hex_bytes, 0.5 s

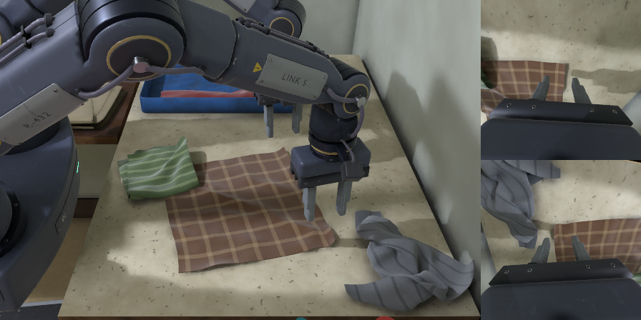R 139 541 606, 3 100 0, -97 3 -24, 44. L 86 539 849, 3 100 0, 97 -3 24, 44. Base. Camera 611, 0 59 81, 100 0 0

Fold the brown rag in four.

7ED7D28CE7D17F881C99E7EA7E58DE82E80D7D898E800800800
